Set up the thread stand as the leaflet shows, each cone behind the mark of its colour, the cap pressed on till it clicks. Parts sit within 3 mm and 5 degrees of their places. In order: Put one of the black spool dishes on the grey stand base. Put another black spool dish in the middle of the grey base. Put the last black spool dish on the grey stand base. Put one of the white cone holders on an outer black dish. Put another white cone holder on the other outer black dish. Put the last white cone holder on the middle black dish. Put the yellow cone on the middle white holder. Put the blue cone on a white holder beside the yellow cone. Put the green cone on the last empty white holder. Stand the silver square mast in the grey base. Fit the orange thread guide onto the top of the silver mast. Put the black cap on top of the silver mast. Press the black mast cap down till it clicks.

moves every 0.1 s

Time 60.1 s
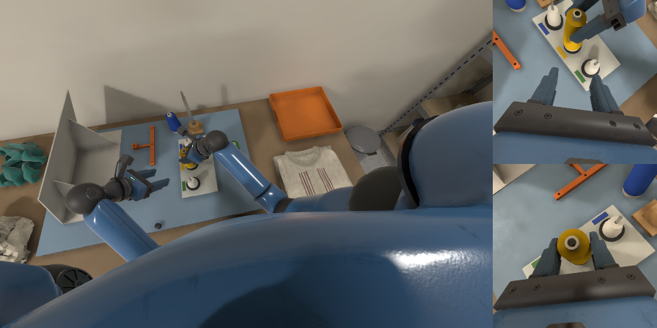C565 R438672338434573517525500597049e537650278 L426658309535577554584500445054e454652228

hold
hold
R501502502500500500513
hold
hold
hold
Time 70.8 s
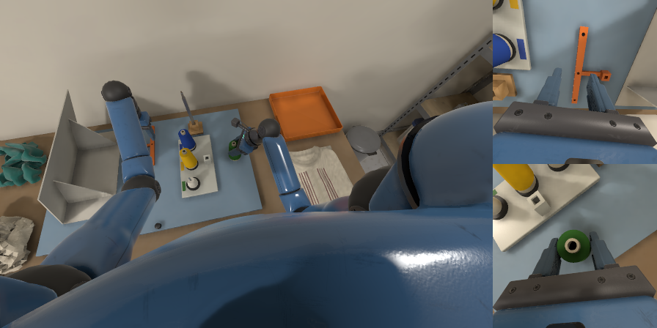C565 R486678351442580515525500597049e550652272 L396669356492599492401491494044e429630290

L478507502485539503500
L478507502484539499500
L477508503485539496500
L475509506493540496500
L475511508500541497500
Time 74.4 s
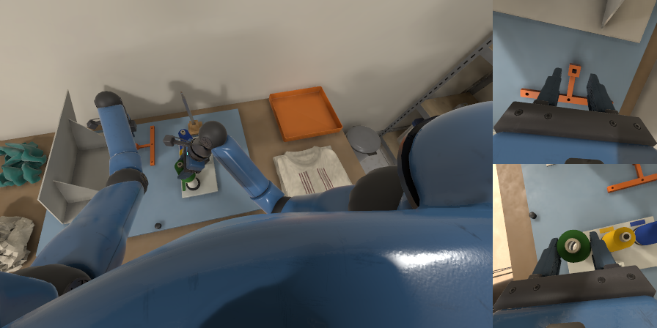C565 R444654314441580490484500599049e534650279 L373681360479598496478500598044e421626292

R499512501
R500517501
R501520501
R501521501
R501521501
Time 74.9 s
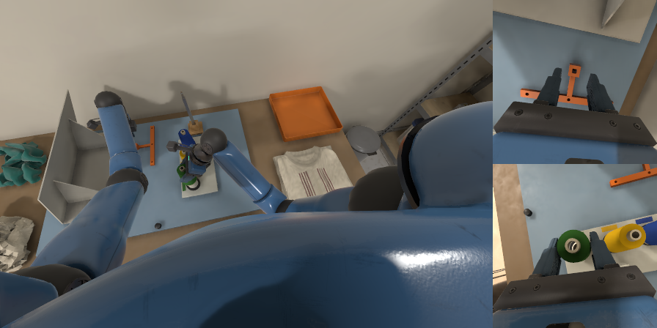C565 R444662314441580490484500599049e537651277 L373681360479598496478500598044e421626292

R501521501
R501520502
R501517502
R501513501
R501509501
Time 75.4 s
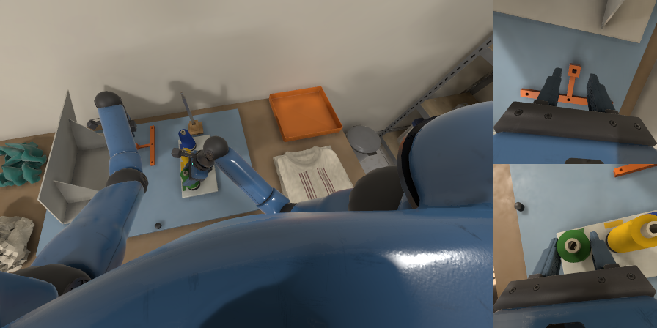C565 R444671314441580490484500599049e540651275 L373681360479598496478500598044e422626292

R501507502
hold
hold
hold
R501502501500500500513
hold
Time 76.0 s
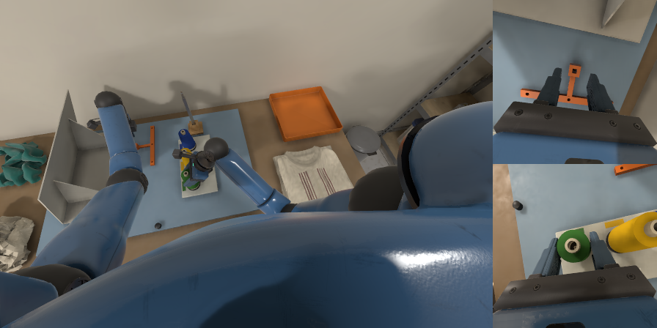C565 R444673314441580491484500599049e540651274 L373681360479598496478500598044e421626292

hold
hold
hold
hold
hold
hold
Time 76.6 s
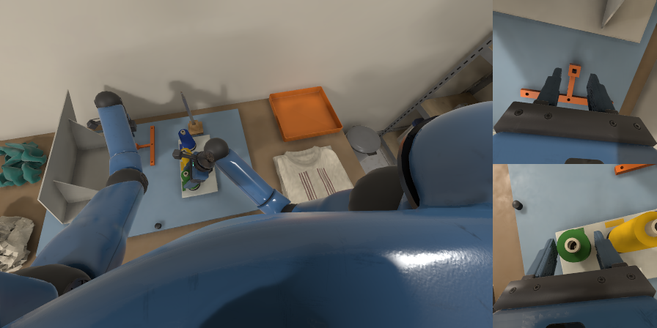C565 R444673314441580491484500599062e540651274 L373681360479598496478500598044e421626292

R504493503
R509483504499500501500
R515471507
R518463510499499501476
R519460517500499502500
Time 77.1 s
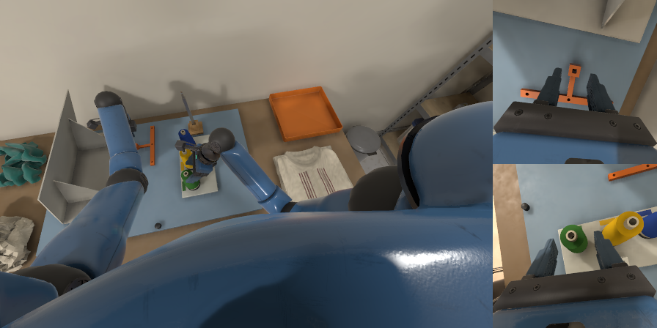C565 R449660316440579490483500599062e539651276 L373681360479598496478500598044e421626292

R518461524500499502500
R512467534499499502500
R506475543499499503500
R501485549499499503500
R497492552499499503500
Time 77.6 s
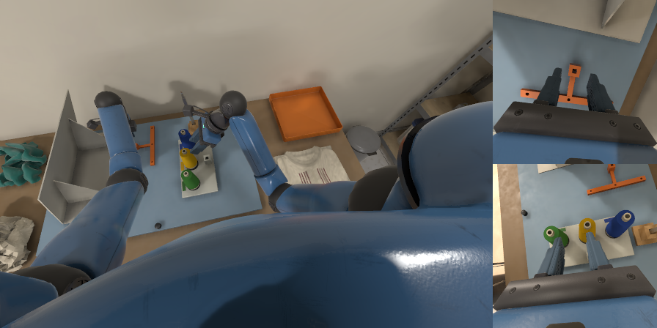C565 R454644332436576488482500598038e533646292 L373681360479598496478500598044e422626292

R495495553499499503500
R495495553500499503500
R495495553500499503500
R495496553
R494496553500500502500
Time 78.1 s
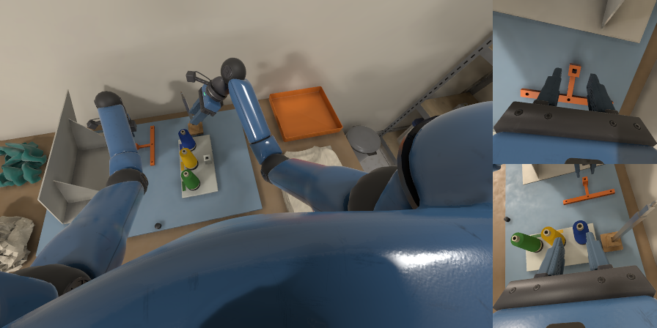C565 R451640364433572485479501598038e527635312 L373681360479598496478500598044e421626292

R494497553500500503500
R495500551500500503500
R496504545500500502500
R497510532500500501500
R498514519
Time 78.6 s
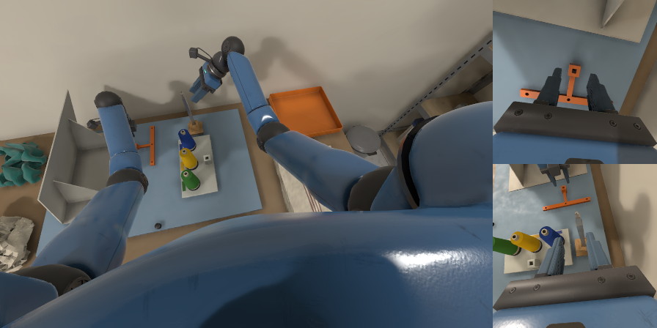C565 R448640388430569483478501598038e524619329 L373681360479598496478500598044e422626292

R499511509
hold
hold
R495505500
R489509499
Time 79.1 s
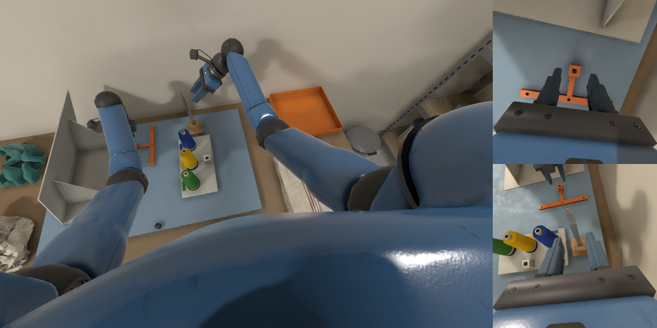C565 R447643390430569484478501598038e523618330 L373681360479598496478500598044e421626292

R486513499501500500500
R485516498
R487515498
R491511500500500501462
R494507501
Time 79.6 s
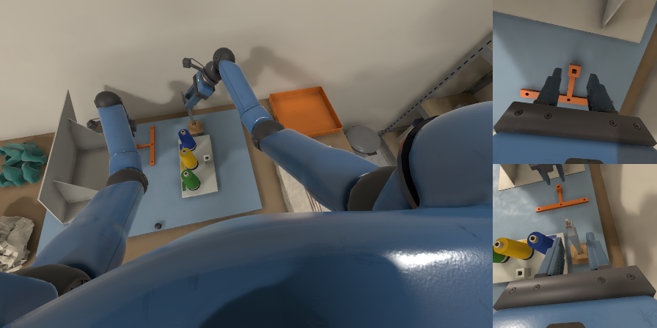C565 R440649388430569485478500598038e520618328 L373681360479598496478500598044e422626292

R497504501500500500500
hold
hold
hold
R501494502
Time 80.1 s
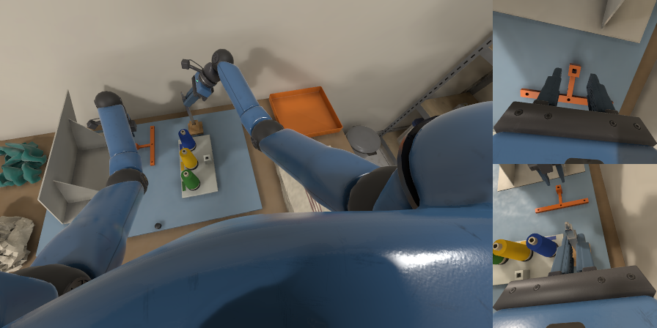C565 R439650387430569485478499598011e519618328 L373681360479598496478500598044e422626292

R501483502
R500472502
R501468499
R505472491
R510480481
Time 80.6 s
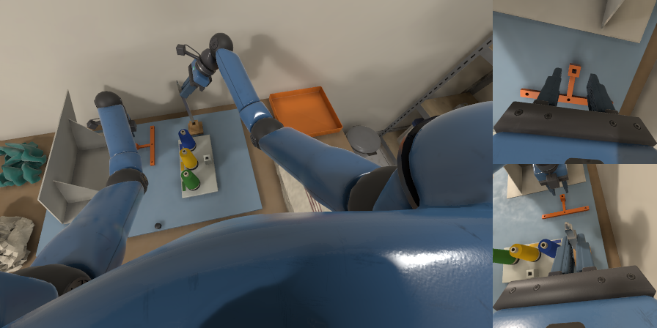C565 R440635385430570485478499598011e519617328 L373681360479598496478500598044e422626292

R515490469
R518496461
R520500456
R521502454
R521503455
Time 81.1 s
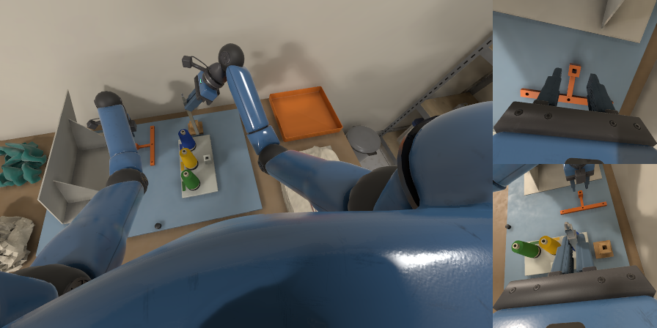C565 R449632364430570485479499598011e526633314 L373681360479598496478500598044e421626292

R520504456
R519506458
R517510463
R511514476
R506516488
